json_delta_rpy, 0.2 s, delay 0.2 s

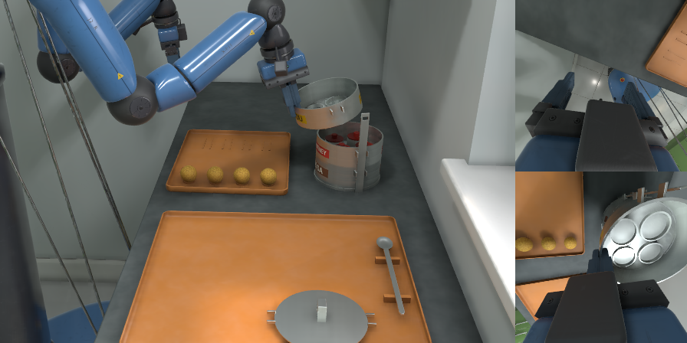R 553 -54 995, 29 2 -96, 95 7 29, 4. L 303 357 967, 14 9 -99, 1 -100 -9, 94. Base. Camera 308 -1314 1494, 12 88 -45, 99 -13 0

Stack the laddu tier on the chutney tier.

{"right": {"position": {"x": 0.6, "y": -0.6, "z": 0.8}, "grip": 0.00}}
